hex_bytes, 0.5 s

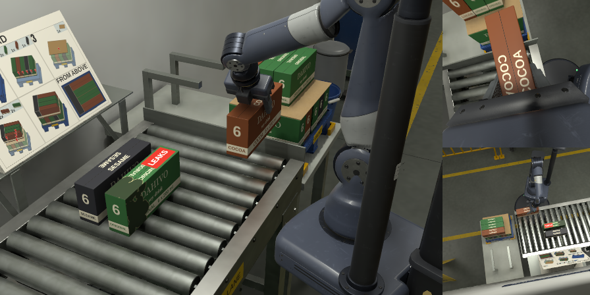R 93 622 1230, 24 84 48, 90 -1 -43, 58. Base. Camera 1699, 0 52 85, 100 0 0

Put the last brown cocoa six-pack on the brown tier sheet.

8E286087281E813817905800800800
